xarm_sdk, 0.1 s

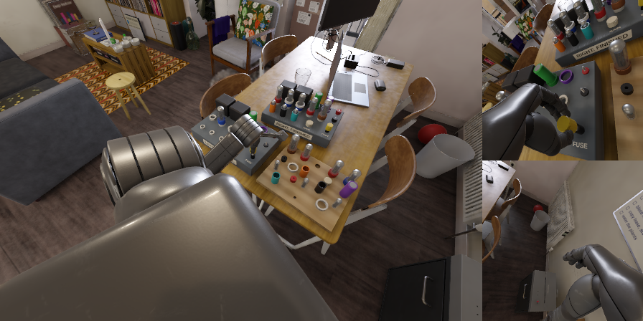R 553 -229 1335, 0 0 -100, 100 0 0, 96, tips 15 -12 123, 21 106 124, 4 106 125, -13 107 122, -28 104 102. L 323 438 873, 1 -1 -100, -65 -76 0, 19, tips 15 -30 124, 24 -63 126, 5 -64 125, -10 -43 56, -22 -41 51. Base. Head 58 54. Camera 31 62 1451, 31 49 -81, 85 -53 0
right.set_servo_cartesian([553.3, -228.8, 1335.5, 180.0, 0.1, 90.0])
right.set_gripper_position(850)
right.move_thumb(14.9, -12.0, 123.1)
right.move_index(21.1, 105.6, 124.2)
right.move_middle(3.9, 106.3, 125.3)
right.move_ring(-12.5, 106.7, 121.6)
right.move_little(-28.1, 104.4, 102.2)
left.set_servo_cartesian([323.2, 437.7, 873.5, -179.9, -0.7, -40.4])
left.set_gripper_position(166)
left.move_thumb(14.5, -29.6, 123.8)
left.move_index(23.6, -63.1, 125.5)
left.move_middle(5.5, -63.6, 124.8)
left.move_ring(-10.3, -43.0, 55.7)
left.move_little(-21.9, -41.5, 50.9)
base.move(0.0, 0.0, 0.0)
head.move(57.8, 54.4)

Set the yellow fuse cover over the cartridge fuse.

right.set_servo_cartesian([553.2, -228.8, 1335.5, 180.0, 0.1, 90.0])
left.set_servo_cartesian([323.9, 438.0, 866.8, -179.7, -1.6, -40.4])
left.set_gripper_position(38)
left.move_thumb(15.4, -47.7, 117.9)
left.move_index(22.0, -52.9, 122.4)
left.move_middle(5.4, -54.2, 121.1)
left.move_ring(-10.6, -42.5, 56.1)
left.move_little(-21.4, -41.5, 51.0)
base.move(0.1, 0.0, 0.0)
